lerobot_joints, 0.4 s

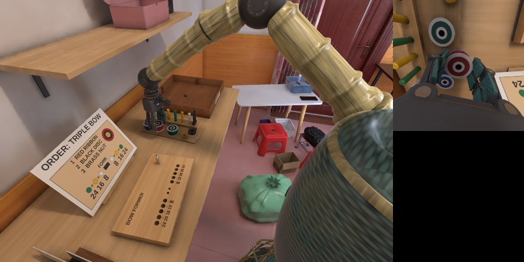R joints 133 -13 18 80 -6 -52 11, 823 77 81, 0 -1 -100, -25 97 -1, 53. Torso joints 553. Base. Camera 125 431 646, 59 -51 -63, -66 -75 -2
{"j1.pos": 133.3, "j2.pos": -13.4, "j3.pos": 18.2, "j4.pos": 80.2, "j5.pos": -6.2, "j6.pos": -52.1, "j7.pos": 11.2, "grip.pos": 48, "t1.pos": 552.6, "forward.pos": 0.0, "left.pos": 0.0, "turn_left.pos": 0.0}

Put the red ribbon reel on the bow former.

{"j1.pos": 139.8, "j2.pos": -13.6, "j3.pos": 25.8, "j4.pos": 88.7, "j5.pos": -9.0, "j6.pos": -50.3, "j7.pos": 16.1, "grip.pos": 39, "t1.pos": 552.1, "forward.pos": 0.3, "left.pos": 0.0, "turn_left.pos": 0.0}
